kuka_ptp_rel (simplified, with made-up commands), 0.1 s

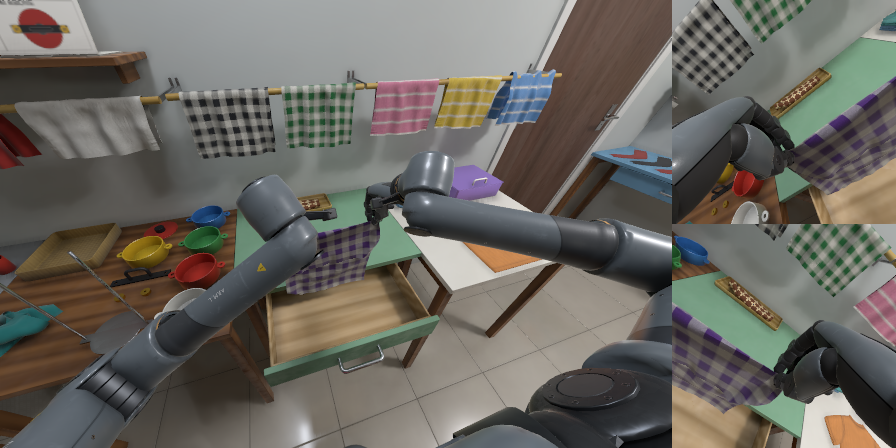R joints 24 87 -23 136 53 -66 61, 537 -255 1041, 11 1 -99, 99 2 11, 0, tips 18 43 122, 24 58 124, 6 54 123, -14 43 57. L joints 49 17 -47 116 12 -109 64, 534 -33 1040, 11 0 -99, -99 1 -11, 0, tips 17 -41 122, 24 -57 124, 6 -54 123, -14 -43 57. Torso joints 643. Base. Head -17 40. Camera 132 -26 1408, 73 -23 -64, -30 -95 0

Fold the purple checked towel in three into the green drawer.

R: PTP_REL {A1 -3.51, A2 3.18, A3 2.12, A4 1.82, A5 -0.11, A6 2.31, A7 1.89}
L: PTP_REL {A1 -0.87, A2 0.05, A3 -0.91, A4 1.65, A5 -0.72, A6 -0.95, A7 0.72}
L: GRIP(0.4)
SET_torso({t1 -4.9})
